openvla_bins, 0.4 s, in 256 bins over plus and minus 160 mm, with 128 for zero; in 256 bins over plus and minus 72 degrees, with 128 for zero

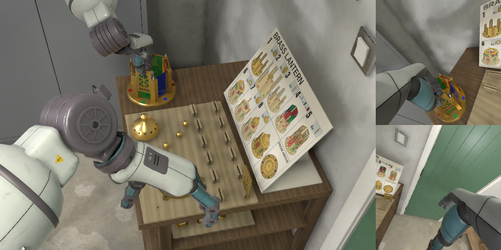R -35 142 779, -2 66 75, 99 11 -7, 119, tips 21 -14 152, 30 130 154, 6 130 155. L -140 -179 1423, 4 61 79, -35 75 -56, 0, tips 22 -48 153, 30 -66 154, 6 -65 154. Base. Camera 1109, 2 -66 -75

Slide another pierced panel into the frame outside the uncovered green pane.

128 128 128 128 128 128 255 128 128 128 128 128 128 128 128 128 127 138 139 128 128 128 0 128 128 128 128 128 128 128 128 128 128 128 128
